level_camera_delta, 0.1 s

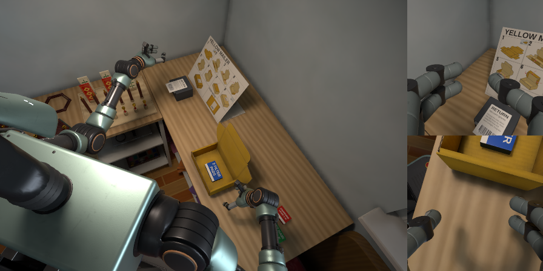R 169 984 256, -33 91 26, 72 6 69, 75, tips 0 -47 145, 12 45 147, -12 46 147. L -186 726 881, 42 31 85, 87 14 -48, 28, tips 0 23 146, 12 -22 146, -12 -22 146. Base. Camera 1082, 3 86 50, 100 -4 0

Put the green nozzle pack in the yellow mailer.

R546509468491507494501t500501500i500500500m500501500 L500500500500500500499t500499500i500500500m500501500 B500500500
